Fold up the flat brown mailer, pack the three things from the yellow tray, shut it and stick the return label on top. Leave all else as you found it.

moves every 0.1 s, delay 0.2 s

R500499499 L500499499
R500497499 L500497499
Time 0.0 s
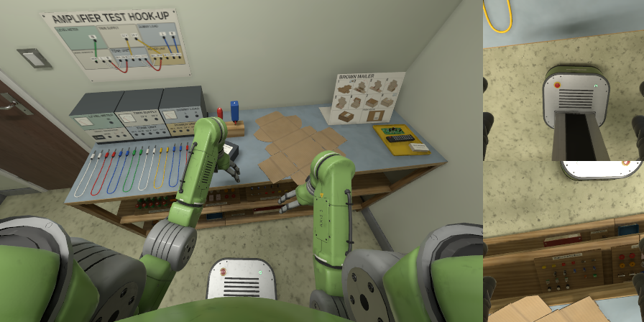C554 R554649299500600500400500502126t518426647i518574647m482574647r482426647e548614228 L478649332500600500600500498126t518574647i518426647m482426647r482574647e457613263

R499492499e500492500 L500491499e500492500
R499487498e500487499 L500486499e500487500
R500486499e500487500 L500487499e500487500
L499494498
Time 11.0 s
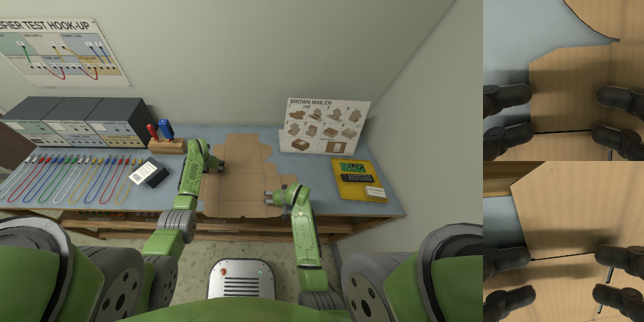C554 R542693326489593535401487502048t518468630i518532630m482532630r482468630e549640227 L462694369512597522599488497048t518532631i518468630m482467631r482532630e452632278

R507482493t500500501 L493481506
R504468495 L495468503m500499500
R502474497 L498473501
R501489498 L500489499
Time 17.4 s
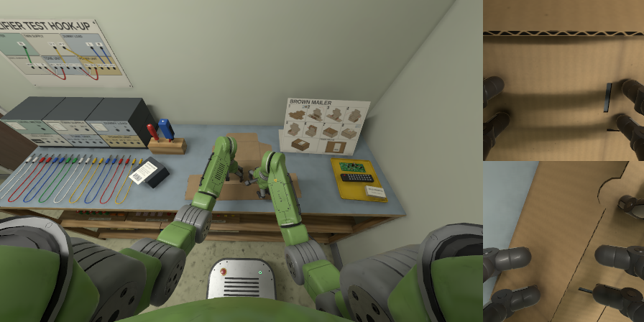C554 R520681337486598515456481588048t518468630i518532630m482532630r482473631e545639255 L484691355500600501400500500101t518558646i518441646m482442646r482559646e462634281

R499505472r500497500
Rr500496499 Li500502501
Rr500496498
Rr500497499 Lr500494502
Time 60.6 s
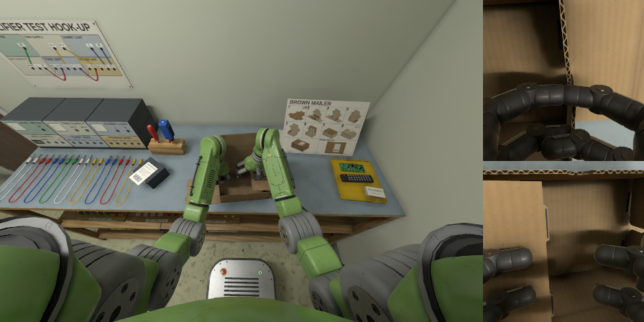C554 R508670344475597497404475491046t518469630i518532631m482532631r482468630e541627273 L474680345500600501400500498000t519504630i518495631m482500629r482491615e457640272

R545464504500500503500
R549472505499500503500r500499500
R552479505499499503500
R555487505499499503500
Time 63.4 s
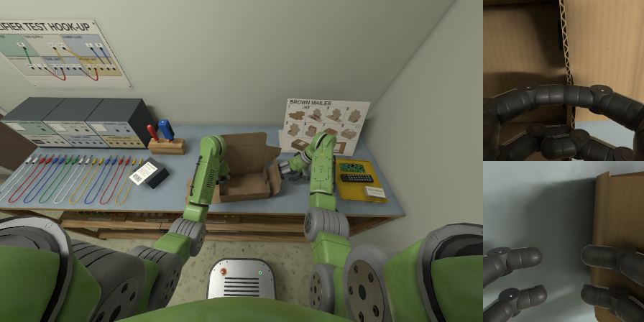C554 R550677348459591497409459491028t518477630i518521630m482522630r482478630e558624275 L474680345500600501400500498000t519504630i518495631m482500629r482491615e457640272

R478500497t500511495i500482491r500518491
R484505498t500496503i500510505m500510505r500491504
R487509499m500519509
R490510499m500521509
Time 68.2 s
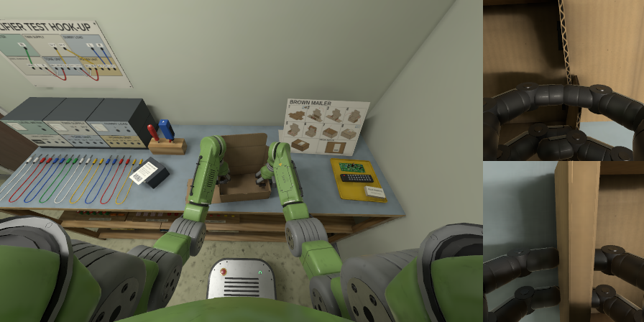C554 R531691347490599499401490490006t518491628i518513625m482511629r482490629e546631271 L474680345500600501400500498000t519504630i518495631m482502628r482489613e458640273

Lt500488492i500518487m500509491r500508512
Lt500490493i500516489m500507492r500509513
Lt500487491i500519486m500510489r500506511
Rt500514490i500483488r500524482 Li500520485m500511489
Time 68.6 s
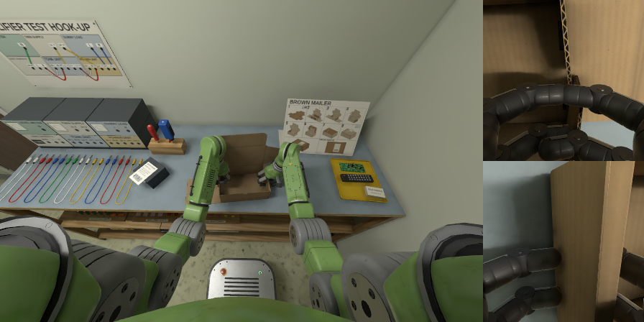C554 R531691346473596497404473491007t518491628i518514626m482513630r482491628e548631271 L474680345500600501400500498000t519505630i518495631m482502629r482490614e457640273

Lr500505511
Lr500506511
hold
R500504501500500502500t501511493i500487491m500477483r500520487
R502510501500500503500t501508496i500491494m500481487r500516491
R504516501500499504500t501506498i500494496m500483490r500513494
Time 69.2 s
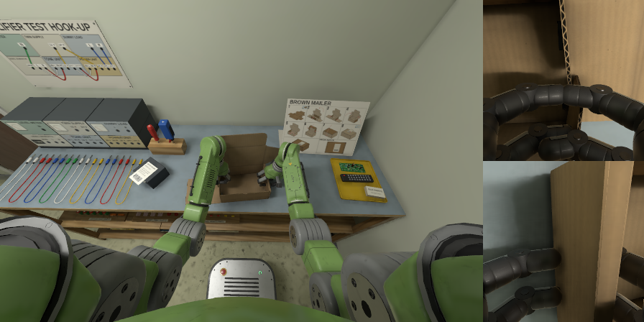C554 R531691346474596498404473491007t518491628i518514626m482513630r482491628e548631271 L474680345500600501400500498000t519504630i518495631m482502629r482490613e457640273

R505520501t500505498i500496499m500485492r500511494
R504523500498500501500t500503500i500497501m500486494r500509497 Lm500512488r500505510
R503523500t500501501i500497500m500486494r500506500 Lt500486490i500522484m500513487r500504510
R503520499t500500501r500504502 Li500522483m500513486
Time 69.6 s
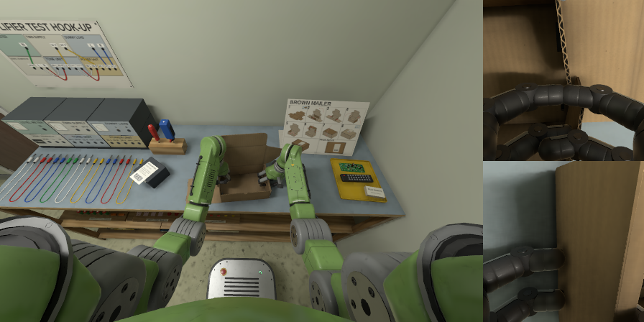C554 R532694348471596499405471490007t519494625i518518626m482516629r482494623e550632272 L474680346500600501400500498000t519504630i518495631m482502629r482490614e458640274

R503519498t500500501i500497499m500486494 Lm500513487
R503520498m500487495
Rt500500501i500498500
R502517498497500498500r500504501
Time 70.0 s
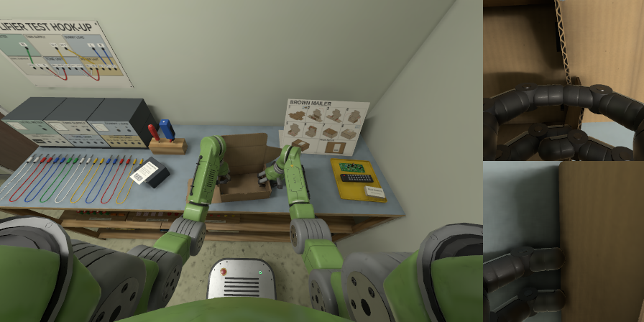C554 R532695348471596499405471490008t519494626i518518627m482516630r482494624e550633273 L474680346500600501400500498000t519504630i518495631m482502629r482490613e458640274

R500512497498500491500m500488495
R498508497499500484500 Lm500513486
R497503497500500482500 Lt499485489i500524482m500515485r500502509
R497499498500500485500m500490496 Lt499485490i500522483m500513487r500504510
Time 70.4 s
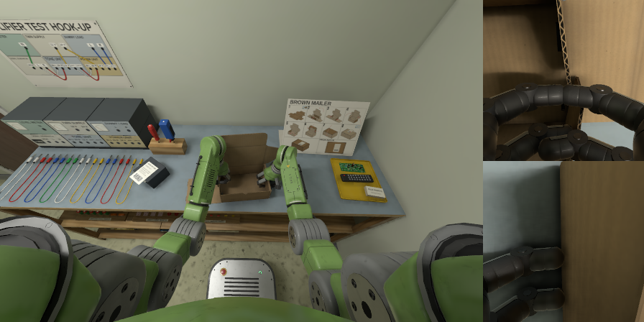C554 R532696347480598500402480490008t519493627i518518627m482515629r482493626e548632272 L474680345500600500400500498000t519504630i518495631m482502629r482490613e458639273

R498499498500500492500m500491497r500506497 Lt500486490i500522484
Rr500507496 Lt500487491i500521485m500512488r500506511
Rt500502498m500493498 Lr500505511
Lr500505510
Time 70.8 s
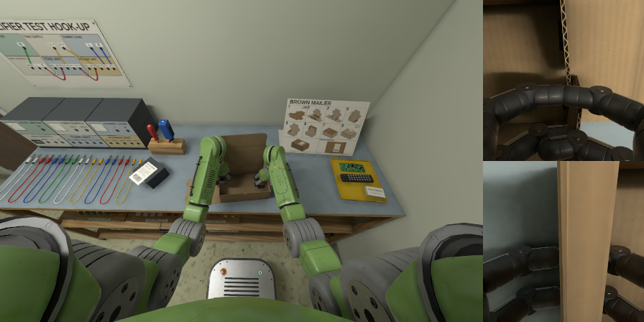C554 R531696346497600500401497490008t519492628i518517627m482513629r482492628e544632270 L474680344500600501400500498000t518504630i518495631m482502629r482489613e458640272

Lt500486490i500522484m500513487r500504510
Rr500508495
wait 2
R499501499t500504498i500497499m500491497r500511493 L500504498t500489492i500519486m500510489r500506508
R498501499t500509493i500488493m500482490r500519485 L502502498t500502498i500503495m500495497r500518513
Rt500514490i500482489m500475484r500524479 L504500498t500519501i500482499m500475501r500532516
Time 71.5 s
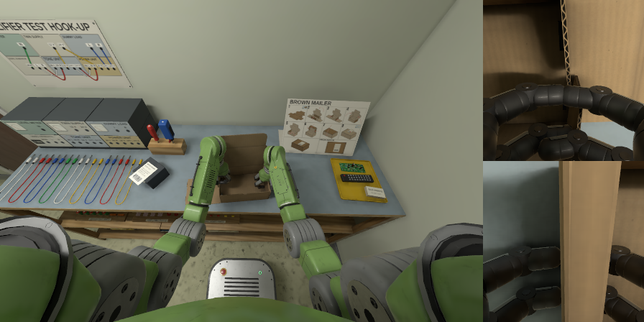C554 R531696346497600500401497490008t519492628i518516627m482513629r482492628e544632270 L474680344500600500400500498000t518504630i518495631m482502629r482490613e457640272

L505497499t500524501i500473500m500467502r500536516
Rt499513490i500485491r500525479 L505495499t500523502m500474500r500536514
L504492500r500532505
Rr500524478 L502480501r500518502
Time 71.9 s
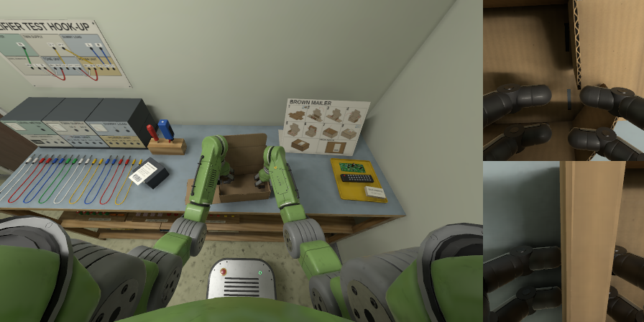C554 R531696346497600500401497490005t519493628i518514626m482513629r482492628e544632269 L476679344500600500400500498030t518524631i518478630m482478631r482518628e458639272

Rt501513489 L499472499r500504500
L485476496500499499500r500495500
L469487493500498498500t500500499r500493500
L460493491500498498500
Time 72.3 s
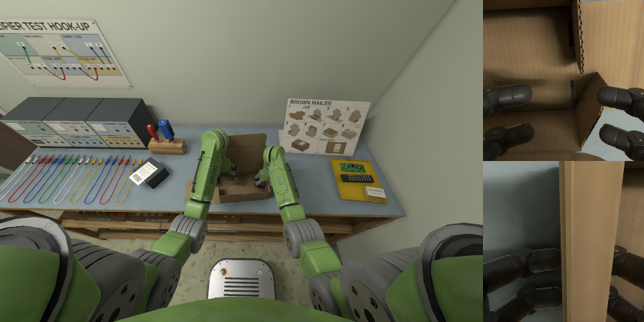C554 R531696346497600500401497490005t518493628i518514626m482513629r482492628e544632269 L476671344500600500400500498048t518532631i518468631m482468631r482538631e459636273

L459494491500498498500
L460496491500498498500
Ri500485492m500475485r500525477 L461500492500499498500
L462507492500499498500
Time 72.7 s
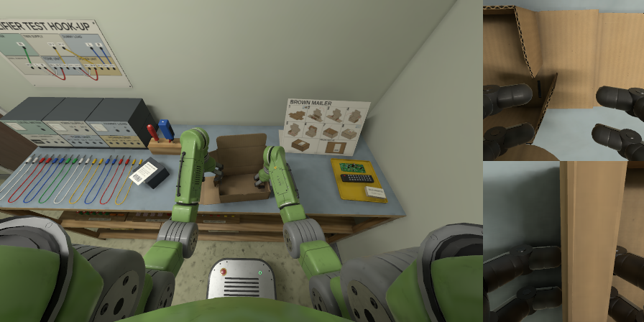C554 R531696346497600500401497490005t519493628i518514626m482513629r482492628e545632269 L463668341503600501400503496048t518532630i518468631m482468631r482532631e454634269

L463514493500498498500
L467522495500498498500
L472528496500498498500
R500501499 L476532496500498498500
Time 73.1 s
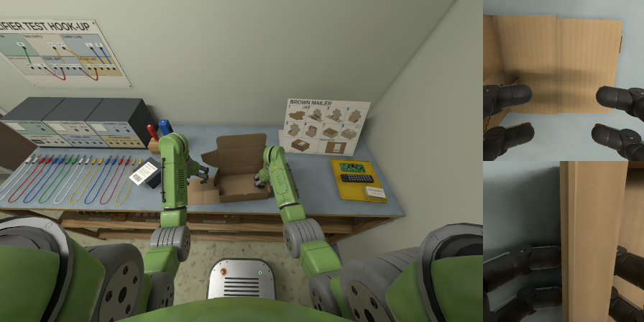C554 R531696346497600500401497490005t519493628i518514626m482513629r482492628e544632269 L445671338507600501401508493048t518532630i518468631m482468631r482532631e448635266

Rt499513489r500525475 L479531497
L487519498
L495507498501499500500
Le500484497
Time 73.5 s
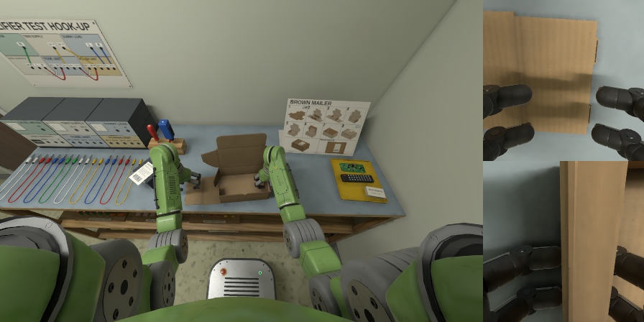C554 R531696346497600500401497490005t519493628i518514626m482513629r482492628e545632269 L436684337510599500401510491048t518532630i518468631m482468631r482532631e446641264

R500501499500500499500 L500499499500500500500
hold
hold
hold
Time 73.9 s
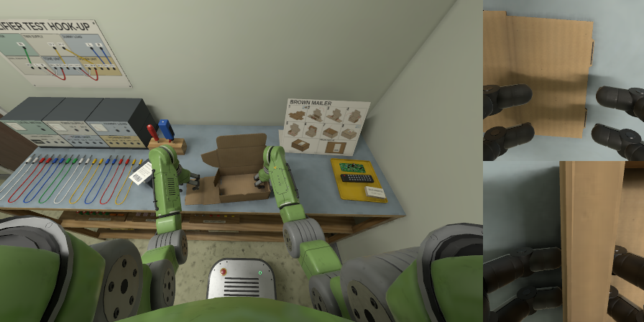C554 R531696346497600500401497490005t518493628i518514626m482513629r482492628e544632270 L435685337511599501401511490048t518532630i518468631m482468631r482532631e445641263

R500501499500500500500
Ri500486493m500475486r500525474
L501498497
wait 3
Rr500525473 L517492501500500501500
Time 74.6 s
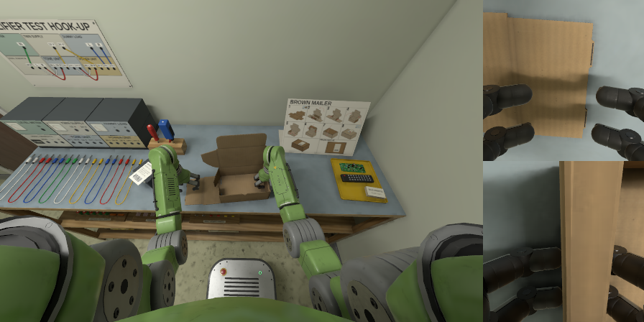C554 R531696346497600500401497490005t518493628i518514626m482513629r482492628e544632270 L435684337511599501401511491048t518532630i518468631m482468631r482532631e445641263

L535485503500500502500
L545481504500500503500
L545481504500500503500
L544481504499500503500
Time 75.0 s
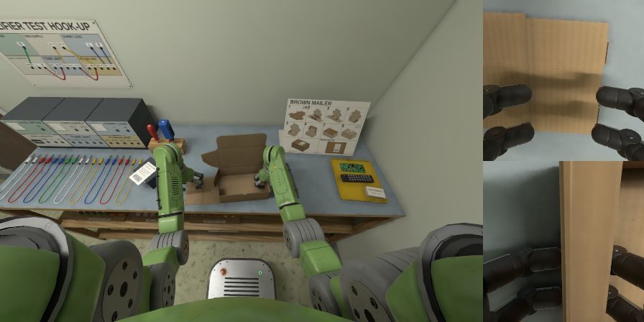C554 R531696346498600500401498490005t518493628i518514626m482513629r482492628e545632270 L442681337509600501401509491048t518532630i518468631m482468631r482532631e447641263

L544483503499500502500
Ri500486494m500475487r500525472 L543490503500500502500
L539501503500500502500
L526519502500500502500
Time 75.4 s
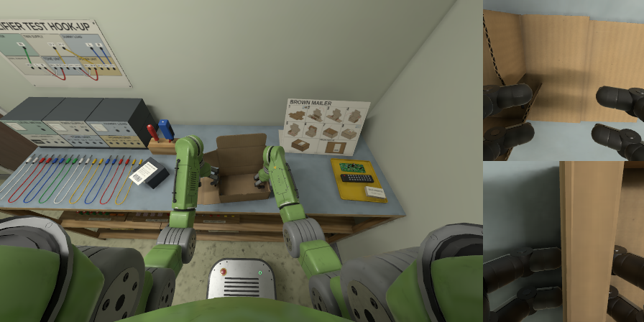C554 R531696346497600500401497490005t518493628i518514626m482513629r482492628e544632270 L457675339504600500401504490048t518532630i518468631m482468631r482532631e452638267

L514534501500500502500
L517530501500500501500
Rr500525471 L527516502
L529505502
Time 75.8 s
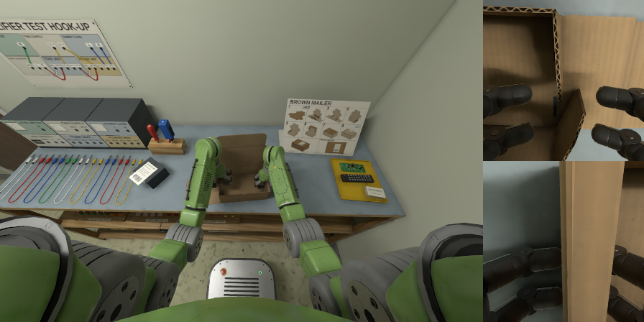C554 R531696346497600500401497490005t518493628i518514626m482514629r482493628e544632270 L471678340501600500400501490048t518532630i518468631m482468631r482532631e456640268

L525501501
L520499500
L516499501
L509499500
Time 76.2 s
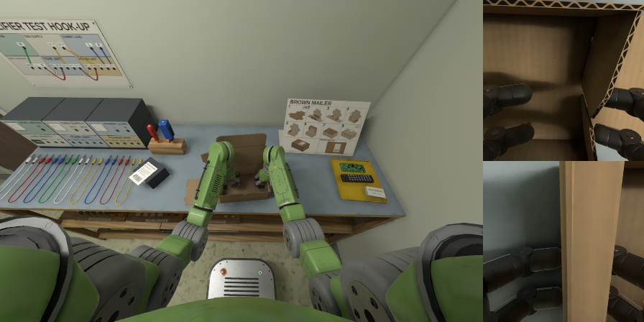C554 R531696346497600500401497490005t518493628i518514626m482514629r482493628e544632270 L481685341500600500400500490048t518532630i518468631m482468631r482532631e460641270

Rm500476488r500525469 L502499499r500500499
L490496498
L480491498
L479477498
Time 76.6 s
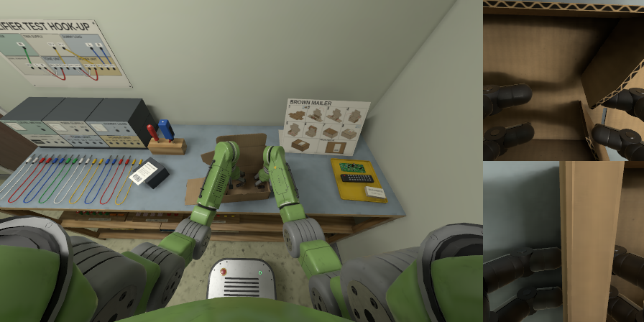C554 R531696346497600500401497490005t518493628i518514626m482514629r482493628e544632270 L486685341500600500400500490049t518533630i518468631m482468631r482532631e461640271

L481464498
L474467497500500499500
L462479495
L455490494499500498500
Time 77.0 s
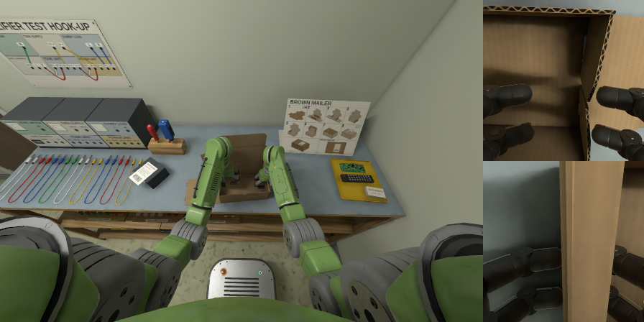C554 R531696346497600500400497490005t518493628i518514626m482514629r482493627e544632270 L479676341501600501400501490048t518532630i518468631m482468631r482532630e459639270

L453495495500500497500
Ri500487495m500476489 L453504495500500497500
L454512495500500498500
L458519495500500498500
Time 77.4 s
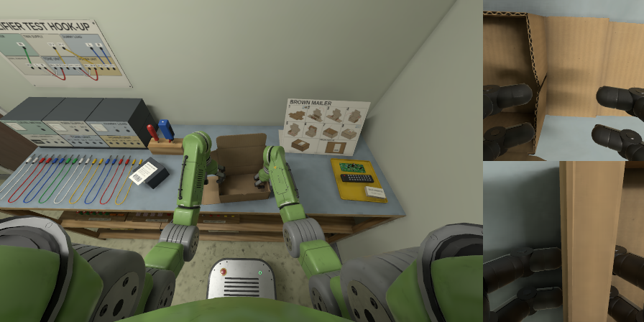C554 R531696346497600500401497490005t518493628i518514627m482514629r482493627e544632270 L462670339504600501401504490048t518532630i518468631m482468631r482532630e453636267

L460523496500500498500
L461525496500500498500
L463524496500500498500
L477516496
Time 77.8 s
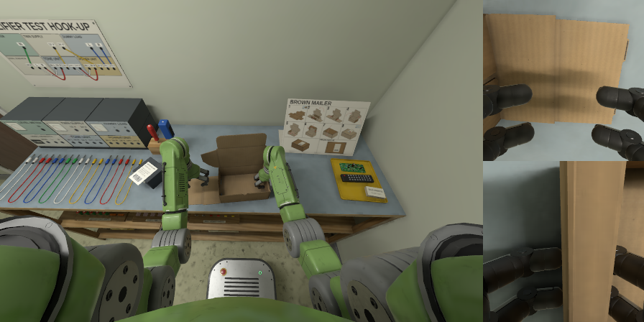C554 R531696346497600500401497490005t518493628i518514627m482514630r482493627e544632270 L447676338508600501401508491048t518532630i518468631m482468631r482532630e448640265

L491506498
hold
Le502484495
Le502484495
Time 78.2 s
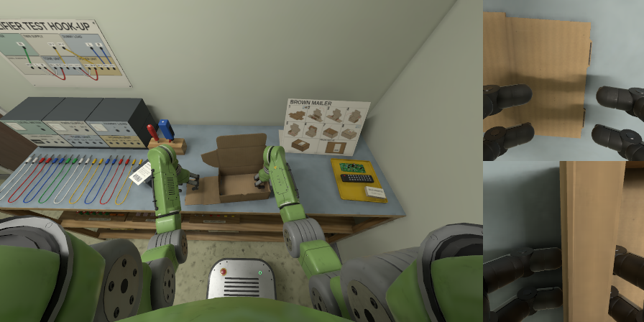C554 R531696346497600500400497490005t518493628i518514627m482514630r482493627e545632270 L435684337511599500401511491048t518532630i518468631m482468631r482532630e445642264

Le501484495
hold
hold
L501519499
L502536499
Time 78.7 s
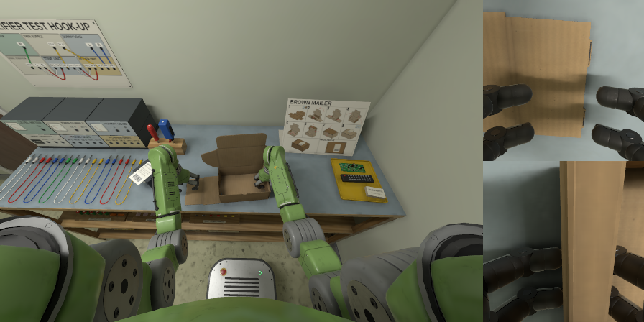C554 R531696346497600500400497490005t518493628i518514627m482514630r482493627e544632270 L435684337510599501401510491048t518532630i518468631m482468631r482532630e445642264

L503534499
L503517499
L504506499
L505501500
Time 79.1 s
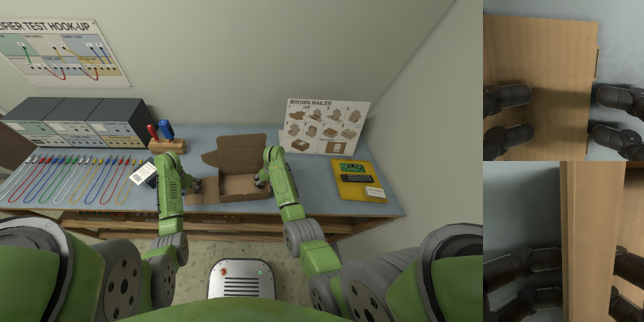C554 R531696346497600500400497490005t518493628i518514627m482514630r482493627e544632270 L435695337510599500401510491048t518532630i518468631m482468631r482532630e446644262

L505500500r500500501
L505500500
hold
Lt501498500
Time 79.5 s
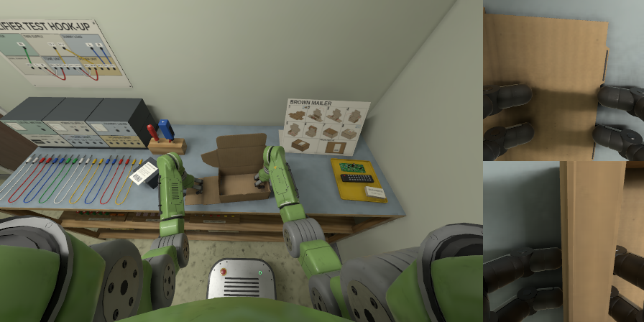C554 R531696346497600500400497490005t518493628i518514627m482514630r482493627e544632270 L437696337510600501401510490050t518533630i518468631m482468631r482533630e446644262

L503499499t501497500r500498501
L503497499t501496500r500497501
L504492499
Rm499476490 L504488499t500495499
L507483499t500494499r500496499
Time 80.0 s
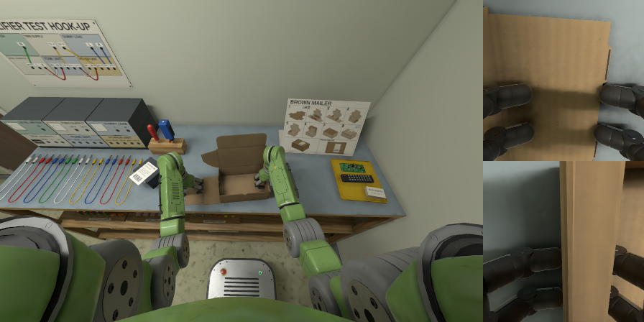C554 R531696346497600500400497490005t518493628i518514627m482514630r482493627e545632270 L437695337510600501401510491051t519535631i518468631m482468631r482534631e446644262

L509481500t500494498
L513479501t499493498r500495498
L516479501500500499500
L519481501t499492497r500494498
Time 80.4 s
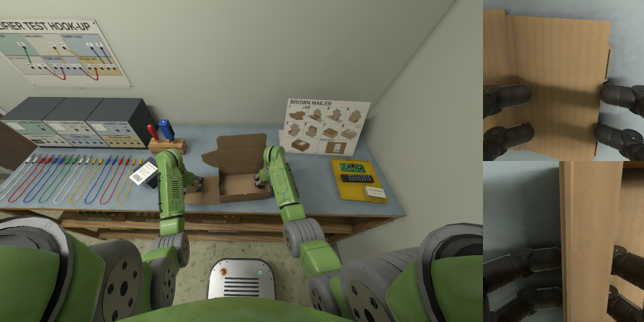C554 R532696346497600500401497490005t518493628i518514627m482514630r482493627e545632270 L439689337510600501401510491051t519535632i518468631m482468631r482534632e447643262

L517483501t500501500r500499500
L518485501t500503500r500502500
L515486501500500499500t500504501r500503501
L500488499500500495500
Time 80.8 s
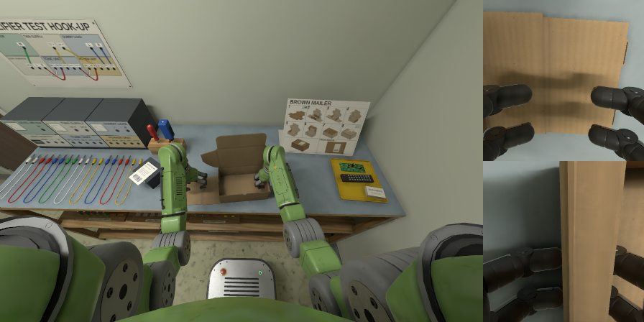C554 R531696346497600500401497490005t518493628i518514627m482514630r482493627e544632270 L445682338510599501401510491044t518528630i518468631m482468631r482529630e447642264

L482493498501500492500
L469511496
L466531496500500497500
L473542496
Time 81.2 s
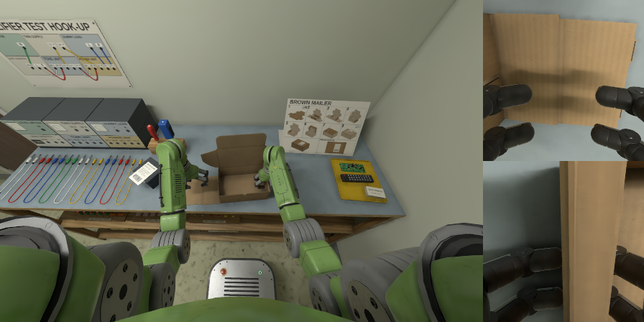C554 R531696346497600500401497490005t518494628i518514627m482514630r482493627e544632270 L445677338516599502402516491048t518532631i518468631m482468631r482532631e446640265

L485542498
Ri499487495m499476489 L498528499
L508511500
L516501501
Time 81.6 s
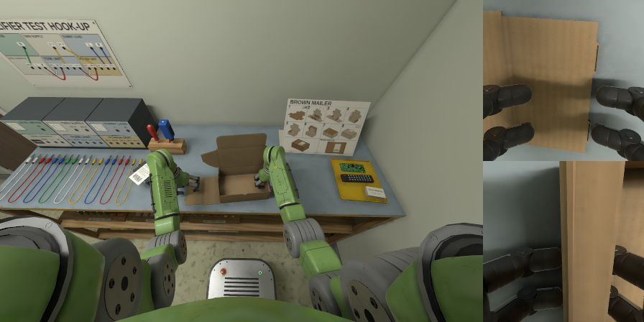C554 R531696346497600500401497490005t518493628i518514627m482514630r482493627e545632270 L435692336519598501402519491048t518532631i518468631m482468631r482532631e444643263

L521497501
L522482501500500497500
L522466501500500493500r500490498
L524454502501501494500r500481497
